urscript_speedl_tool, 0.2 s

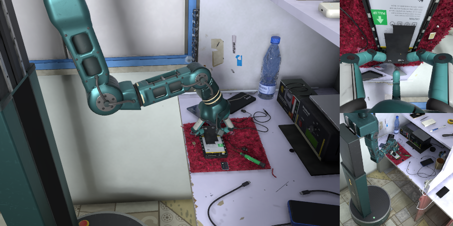R 122 604 848, -6 92 39, -91 -21 37, 50, tips 0 -33 138, 29 17 138, -29 16 138. Camera 628, -1 54 84, 100 2 0

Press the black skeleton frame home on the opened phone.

speedl(in_tool([0.003, -0.001, 0.012, 0.00, 0.00, 0.00]), a=5)
rq_move(169)
set_thumb([0.000, 0.000, 0.000])
set_index([0.000, 0.000, 0.000])
set_middle([0.000, 0.000, 0.000])
